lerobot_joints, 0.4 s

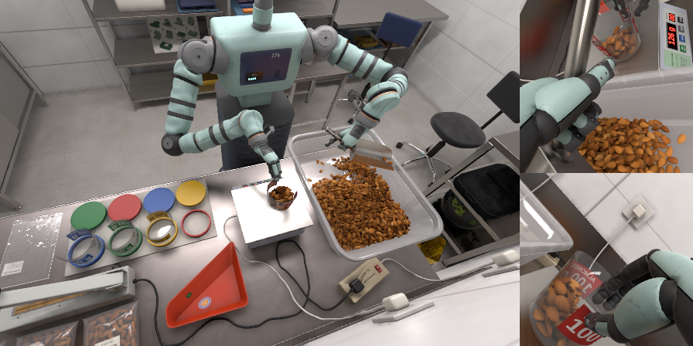R joints 35 34 -48 133 24 -102 90, 448 -70 181, 49 9 -86, 85 15 50, 12, tips 13 30 104, 18 53 105, 4 56 105. L joints 57 62 -37 114 117 -97 40, 430 170 237, -21 6 -98, -62 76 18, 0, tips 58 -77 68, 19 -38 48, 4 -37 45. Torso joints 314. Base. Camera 836 -293 838, -52 23 -82, 30 95 7
{"right_j1.pos": 35.4, "right_j2.pos": 33.9, "right_j3.pos": -47.7, "right_j4.pos": 133.0, "right_j5.pos": 23.7, "right_j6.pos": -101.8, "right_j7.pos": 90.3, "right_grip.pos": 15, "right_thumb_x.pos": 13.2, "right_thumb_y.pos": 29.9, "right_thumb_z.pos": 104.1, "right_index_x.pos": 17.8, "right_index_y.pos": 52.6, "right_index_z.pos": 105.3, "right_middle_x.pos": 3.8, "right_middle_y.pos": 56.2, "right_middle_z.pos": 105.0, "left_j1.pos": 57.5, "left_j2.pos": 61.7, "left_j3.pos": -36.7, "left_j4.pos": 113.6, "left_j5.pos": 117.0, "left_j6.pos": -97.0, "left_j7.pos": 40.3, "left_grip.pos": 0, "left_thumb_x.pos": 57.5, "left_thumb_y.pos": -77.1, "left_thumb_z.pos": 67.7, "left_index_x.pos": 19.1, "left_index_y.pos": -38.3, "left_index_z.pos": 48.2, "left_middle_x.pos": 4.2, "left_middle_y.pos": -36.6, "left_middle_z.pos": 45.5, "t1.pos": 313.8, "forward.pos": 0.0, "left.pos": 0.0, "turn_left.pos": 0.0}

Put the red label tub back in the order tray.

{"right_j1.pos": 35.4, "right_j2.pos": 34.0, "right_j3.pos": -47.7, "right_j4.pos": 133.0, "right_j5.pos": 23.7, "right_j6.pos": -101.8, "right_j7.pos": 90.3, "right_grip.pos": 9, "right_thumb_x.pos": 13.1, "right_thumb_y.pos": 35.0, "right_thumb_z.pos": 104.2, "right_index_x.pos": 17.7, "right_index_y.pos": 52.8, "right_index_z.pos": 105.3, "right_middle_x.pos": 3.3, "right_middle_y.pos": 56.2, "right_middle_z.pos": 105.0, "left_j1.pos": 57.5, "left_j2.pos": 61.7, "left_j3.pos": -36.8, "left_j4.pos": 113.7, "left_j5.pos": 116.9, "left_j6.pos": -97.1, "left_j7.pos": 40.3, "left_grip.pos": 0, "left_thumb_x.pos": 53.7, "left_thumb_y.pos": -80.1, "left_thumb_z.pos": 66.8, "left_index_x.pos": 19.2, "left_index_y.pos": -40.0, "left_index_z.pos": 46.5, "left_middle_x.pos": 4.0, "left_middle_y.pos": -38.1, "left_middle_z.pos": 44.3, "t1.pos": 313.8, "forward.pos": 0.0, "left.pos": 0.2, "turn_left.pos": 0.0}
